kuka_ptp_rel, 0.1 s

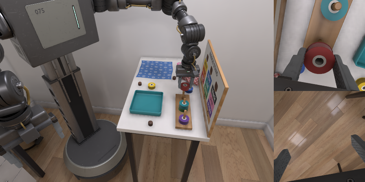R joints 111 44 -114 113 -76 10 157, 484 -315 1048, 0 0 -100, 0 100 0, 110. L joints 88 40 -112 80 -66 2 -102, 565 374 894, 0 0 -100, -80 -60 0, 48. Torso joints 807. Base. Camera 878 -301 1451, -55 54 -63, 73 68 -6

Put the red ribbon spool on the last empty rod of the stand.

L: PTP_REL {A1 -0.23, A2 -0.20, A3 -0.11, A4 -0.30, A5 0.02, A6 0.01, A7 -0.07}
L: GRIP(44.0)
